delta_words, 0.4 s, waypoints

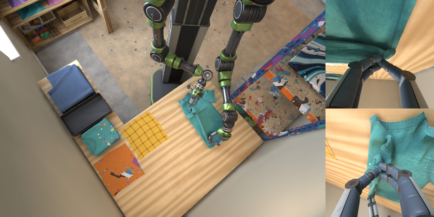R 307 1319 448, -7 91 -40, 67 35 66, 0, tips 0 -6 145, 12 5 147, -12 5 146. L 434 1347 186, -50 80 -34, 56 0 -83, 0, tips 0 7 145, 12 -4 147, -12 -3 146. Base. Camera 1399, 7 95 30, 100 -7 0

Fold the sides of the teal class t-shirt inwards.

R left 35 up 15 near 24 tipaway 4 ccw 5 tipleft 1t500526484i500478488m500481490 L left 15 up 4 near 10 tipaway 4 tipright 6t500475485i500521488m500520489 B500500500
